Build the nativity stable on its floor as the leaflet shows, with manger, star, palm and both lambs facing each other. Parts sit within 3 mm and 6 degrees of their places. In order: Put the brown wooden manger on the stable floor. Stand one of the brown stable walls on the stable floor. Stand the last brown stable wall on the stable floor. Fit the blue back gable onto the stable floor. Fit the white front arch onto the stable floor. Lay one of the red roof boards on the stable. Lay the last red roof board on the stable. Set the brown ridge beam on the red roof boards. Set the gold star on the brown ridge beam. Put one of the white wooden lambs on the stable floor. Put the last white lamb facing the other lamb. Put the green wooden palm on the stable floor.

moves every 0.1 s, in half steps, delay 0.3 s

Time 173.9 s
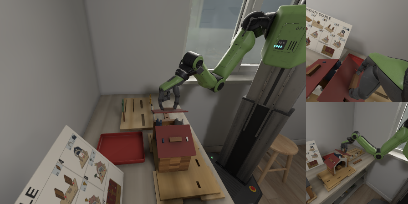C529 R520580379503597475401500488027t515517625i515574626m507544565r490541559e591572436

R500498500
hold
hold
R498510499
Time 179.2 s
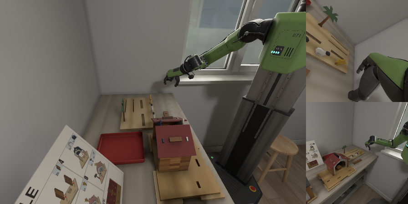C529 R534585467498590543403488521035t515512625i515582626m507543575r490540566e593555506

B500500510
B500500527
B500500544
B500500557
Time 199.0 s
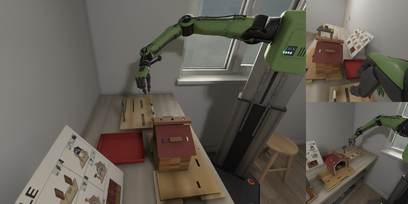C529 R492582425515596477454486412015t515525624i515568626m507543574r490540566e550500478

R462530518509524530500t500500501i500502501m500500501r500500501
R464526522510524529500m500500501
R469524526511524527500
R473524527514526524500t500499500
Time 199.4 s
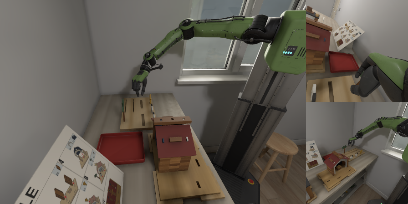C529 R482589429490598482444479420010t515528624i515564625m506543573r490540565e553505482

R478524531515526523500
R482522535518526522500
R487520536519526521500
R494518536519528518500
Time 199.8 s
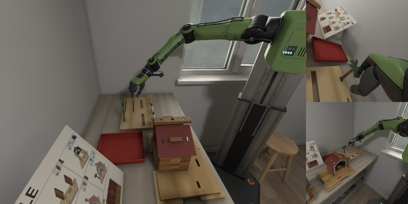C529 R475594436470595495434475429013t515527625i515566626m506543574r490540566e556511486

R500516538521528515500
R506516541523528513500
R510514542524528512500
R520514542524528509500
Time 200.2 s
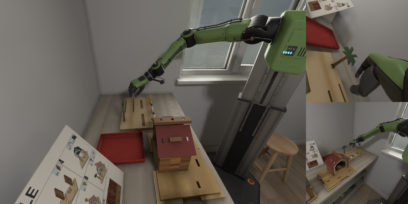C529 R473598445458589516424475440013t515527624i516566626m506543574r490540566e559517488

R527512540523528506500
R533512539525530505500
R537512537526530500500
R545510534525528497500
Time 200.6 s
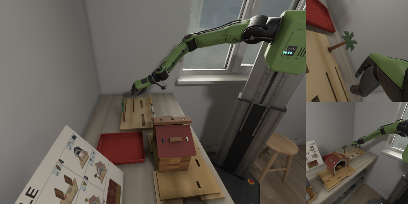C529 R477601455458582540414479453013t515527624i515566626m506543574r490540566e562524490

R552506532525528495500
R556504530526528493500
R558502527523528490500
R553500520520524491500
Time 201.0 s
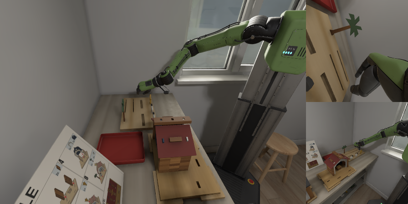C529 R487603463470572562406487470013t515527624i515566626m506543574r490540566e566533490

R546500514516518490500
R526500509511510493500
hold
hold
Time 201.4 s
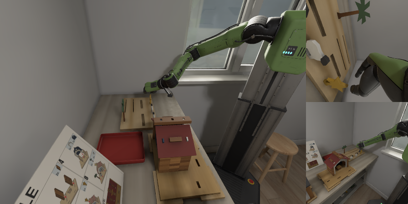C529 R499603468487563576401497485013t515526624i515566626m506543574r490540566e569539489

hold
hold
R500522500493502499500
R500544500487502497500
R502544501487500497500
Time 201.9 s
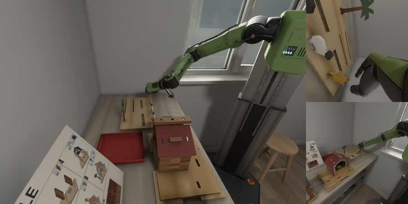C529 R500603469489562578401499487013t515526624i515566626m506543574r490540566e570540489

R502532501490500500500
R502526501493500499500
R500518500493500499500
R500510500
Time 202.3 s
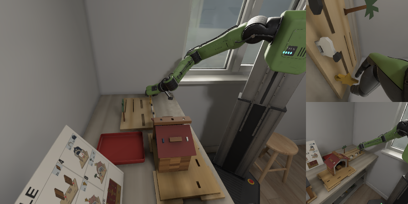C529 R500611469491569572401499488013t515526624i515566626m506543574r490540566e572544488

hold
hold
hold
hold
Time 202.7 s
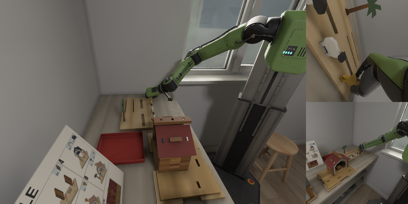C529 R500614469491571570401499488013t515526624i515566626m506543574r490540566e573545488

Rt500505500i500495500
Rt500506500
Ri500494500
Rt500505500i500494500
Rt500504500i501494500
Rt500505500i501494500
Rt500505500i501494500
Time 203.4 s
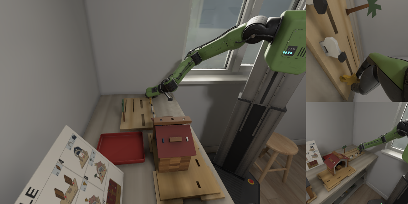C529 R500614469491571570401499488005t515532624i516561626m506543574r490540566e573545488

Rt500501499i500497499
Rt501505498i501493497m500500498r500500499
Rt501506498m500500497r500500497
Rt500508498i501494498m500500497
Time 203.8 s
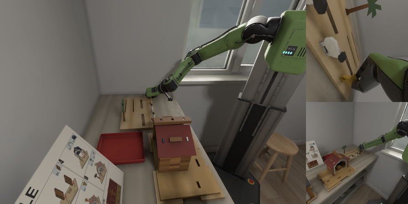C529 R500614469491571570401499488000t515536625i516556627m506543574r490540566e573545488

Rm500500497r500500497
Rt500507498m500500497r500500497
Ri501493498m500500497
hold
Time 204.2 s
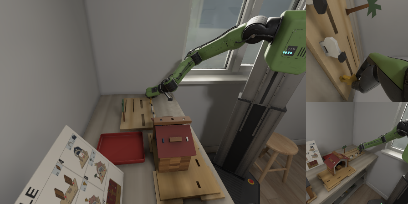C529 R500614469491571570401499488000t515536624i516555626m506543571r490540563e573545488

Rm500501498r500501498
hold
R501492498503500500500
R501480496506500499500
R506464492509500502500
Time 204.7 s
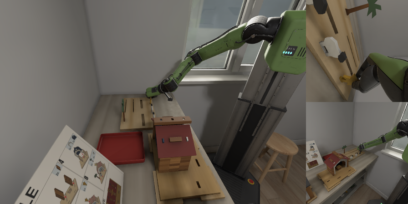C529 R500614469491571570401499488000t515536624i516555626m506544567r490541559e573545488

R518450491513500503500
R516444487516492503500
R495448478512480502500
R473462470506470502500
